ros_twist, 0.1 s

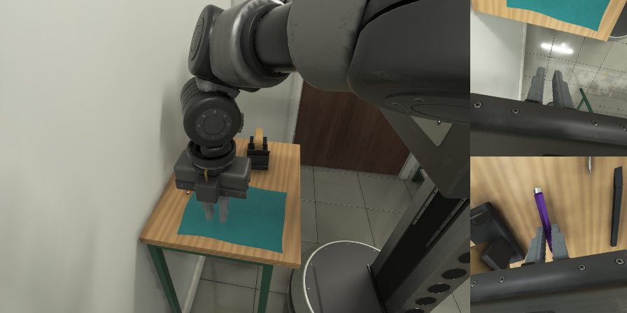R 558 -198 44, 0 0 -100, 99 -16 0, 11. L 538 216 207, 0 0 -100, -99 15 0, 14. Base. Camera 489 521 589, 4 -77 -63, -100 -5 0

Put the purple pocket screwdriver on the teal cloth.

right_twist: {linear: {x: 0.013, y: 0.226, z: 0.021}, angular: {x: 0.00, y: 0.00, z: 0.00}}
right_gripper: {position: 0.000}
left_twist: {linear: {x: 0.000, y: 0.000, z: 0.000}, angular: {x: 0.00, y: 0.00, z: 0.00}}
left_gripper: {position: 0.014}
cmd_vel: {linear: {x: 0.000, y: 0.000}, angular: {z: 0.00}}
